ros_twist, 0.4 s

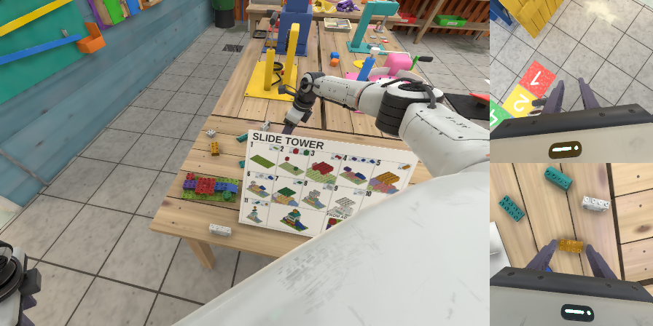R 593 -478 49, 18 10 -98, 48 -88 0, 76. L 373 355 89, -2 39 -92, 100 4 0, 37. Base. Head -29 50. Camera 137 -37 612, 56 -31 -77, -48 -88 0

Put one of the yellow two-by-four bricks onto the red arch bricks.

right_twist: {linear: {x: -0.001, y: -0.001, z: -0.061}, angular: {x: 0.00, y: 0.00, z: 0.00}}
right_gripper: {position: 0.076}
left_twist: {linear: {x: 0.000, y: 0.000, z: 0.000}, angular: {x: 0.00, y: 0.00, z: 0.00}}
left_gripper: {position: 0.037}
cmd_vel: {linear: {x: 0.000, y: 0.000}, angular: {z: 0.000}}
head: {pan: 0.00, tilt: 0.00}
